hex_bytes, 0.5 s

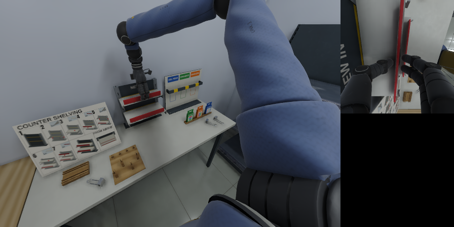R -183 373 673, 3 100 -3, 52 -4 -85, 20, tips 0 -22 176, 15 21 178, -15 21 178. Base. Camera 657, 0 61 79, 100 0 0

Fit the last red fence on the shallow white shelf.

80394B535800800800BD480077F7FF80087C80080087E801800800800
